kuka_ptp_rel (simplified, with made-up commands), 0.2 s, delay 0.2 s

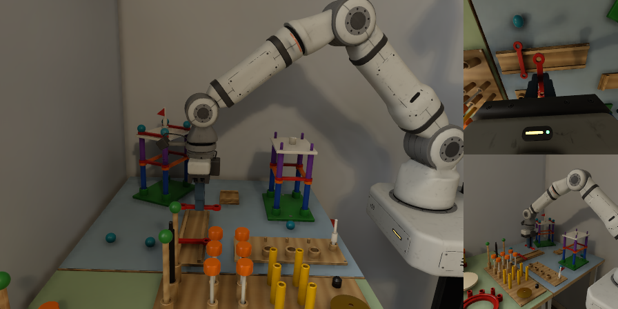R joints -11 41 87 0 52 10, 656 119 83, 0 0 -100, 2 -100 0, 11. Torso joints 404. Camera 585 856 433, 0 -96 -29, -100 -1 4

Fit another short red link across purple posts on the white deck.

PTP_REL {A1 2.82, A2 -6.68, A3 5.50, A4 0.01, A5 1.16, A6 -2.82}
GRIP(0.2)
